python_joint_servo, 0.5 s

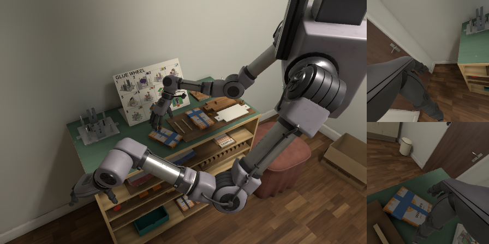R joints 30 -3 62 30 -80 -69, 566 -152 93, -4 -3 -100, 37 93 -5, 96, tips 15 -12 123, 26 105 124, 5 106 125, -16 106 122, -40 102 103. L joints 24 24 90 24 -76 0, 592 425 257, 0 0 -100, -100 0 0, 96, tips 15 12 123, 26 -105 124, 5 -106 125, -16 -106 122, -40 -102 103. Torso joints 608. Base. Camera 216 776 954, 19 -73 -65, -96 -26 1
right.servo_j([0.524, -0.055, 1.073, 0.516, -1.394, -1.202])
right.gripper.move(0.096)
right.move_thumb(0.015, -0.012, 0.123)
right.move_index(0.026, 0.105, 0.124)
right.move_middle(0.005, 0.106, 0.125)
right.move_ring(-0.016, 0.106, 0.122)
right.move_little(-0.040, 0.102, 0.103)
left.servo_j([0.413, 0.422, 1.566, 0.421, -1.333, -0.002])
left.gripper.move(0.096)
left.move_thumb(0.015, 0.012, 0.123)
left.move_index(0.026, -0.105, 0.124)
left.move_middle(0.005, -0.106, 0.125)
left.move_ring(-0.016, -0.106, 0.122)
left.move_little(-0.040, -0.102, 0.103)
torso.move(0.608)
base.move(0.000, 0.000, 0.000)

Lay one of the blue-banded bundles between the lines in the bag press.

right.servo_j([0.557, -0.082, 0.893, 0.528, -1.280, -1.313])
